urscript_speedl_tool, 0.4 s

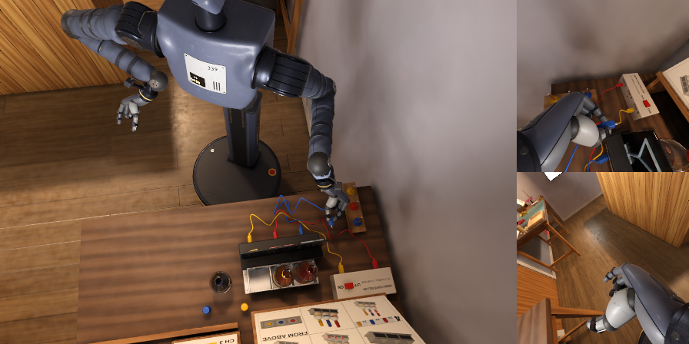R -480 1186 632, -26 57 -78, -78 35 51, 53, tips 15 0 124, 15 93 125, 6 43 74, -10 40 66, -22 39 59. L 273 1162 266, -18 70 -69, -93 -35 -11, 1, tips 15 -36 124, 16 -58 125, 7 -45 63, -10 -43 56, -22 -42 50. Base. Camera 1350, 2 94 35, 100 -2 0

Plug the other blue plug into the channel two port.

speedl(in_tool([0.000, 0.000, 0.000, 0.00, 0.00, 0.00]), a=5) # right
rq_move(115) # right
set_thumb([0.000, 0.000, 0.000]) # right
set_index([0.000, 0.000, 0.000]) # right
set_middle([0.000, 0.000, 0.000]) # right
set_ring([0.000, 0.000, 0.000]) # right
set_little([0.000, 0.000, 0.000]) # right
speedl(in_tool([0.073, -0.117, 0.060, 0.07, 0.03, -0.13]), a=5) # left
rq_move(254) # left
set_thumb([0.000, 0.000, 0.000]) # left
set_index([0.000, 0.000, 0.000]) # left
set_middle([0.000, 0.000, 0.000]) # left
set_ring([0.000, 0.000, 0.000]) # left
set_little([0.000, 0.000, 0.000]) # left
set_base([0.000, 0.000, 0.000])
